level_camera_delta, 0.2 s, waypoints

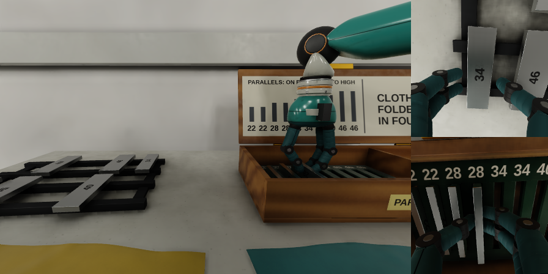R 214 138 344, 0 100 -3, 100 0 1, 3, tips 0 -11 145, 12 9 146, -12 9 146. L -447 148 268, 0 100 0, 100 0 8, 45, tips 0 32 146, 12 -31 147, -12 -31 147. Base. Head 0 12. Camera 184, 0 21 98, 100 0 0

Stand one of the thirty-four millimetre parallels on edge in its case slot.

R500505500500500500497t500531481i500476487m500475486 L500508500500500500499t500500500m500500500 B500500500 E501500
